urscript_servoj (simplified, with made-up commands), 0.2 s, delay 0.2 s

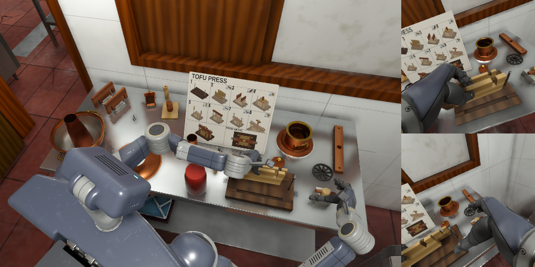R joints 75 64 -40 78 82 -77 28, 538 -456 267, 35 68 -64, 89 -45 0, 96, tips 15 -12 123, 21 106 124, 4 106 125, -13 107 122, -28 104 102. L joints -20 90 -81 63 45 -88 110, 528 -217 202, 14 -34 -93, -93 -37 0, 8, tips 15 -35 125, 23 -58 126, 7 -58 125, -10 -43 56, -22 -42 51. Torso joints 622. Base. Camera -71 -349 1179, 51 34 -79, 53 -85 -2
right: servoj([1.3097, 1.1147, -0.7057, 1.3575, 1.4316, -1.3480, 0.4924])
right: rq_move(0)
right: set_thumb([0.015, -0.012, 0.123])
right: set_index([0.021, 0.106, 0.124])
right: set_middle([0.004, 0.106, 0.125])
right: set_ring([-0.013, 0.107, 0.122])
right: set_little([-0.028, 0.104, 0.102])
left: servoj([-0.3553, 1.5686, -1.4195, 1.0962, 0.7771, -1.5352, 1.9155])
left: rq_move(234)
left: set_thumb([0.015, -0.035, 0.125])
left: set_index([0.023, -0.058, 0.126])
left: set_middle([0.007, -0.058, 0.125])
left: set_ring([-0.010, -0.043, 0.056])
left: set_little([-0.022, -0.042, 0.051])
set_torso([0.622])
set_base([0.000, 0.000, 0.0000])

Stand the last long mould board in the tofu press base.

right: servoj([1.3109, 1.1088, -0.7078, 1.3602, 1.4296, -1.3454, 0.4902])
left: servoj([-0.4384, 1.4336, -1.4866, 0.9803, 0.6903, -1.3758, 1.9561])
left: rq_move(255)
left: set_thumb([0.016, -0.047, 0.121])
left: set_index([0.022, -0.051, 0.123])
left: set_middle([0.006, -0.052, 0.123])
left: set_ring([-0.010, -0.043, 0.055])
set_torso([0.625])
set_base([0.000, 0.000, -0.0003])
